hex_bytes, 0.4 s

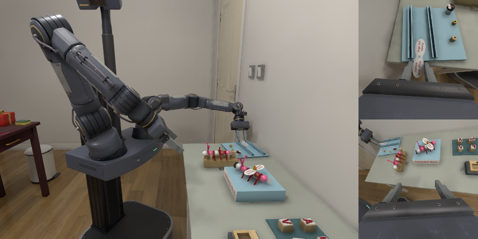R -11 243 616, 66 70 27, 24 14 -96, 89. L 397 424 1117, 2 79 -62, -100 -1 -3, 29. Base. Camera 442, 0 25 97, 100 0 0

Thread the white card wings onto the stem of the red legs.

8008008008008008003149018246F9800800800BE4800800800
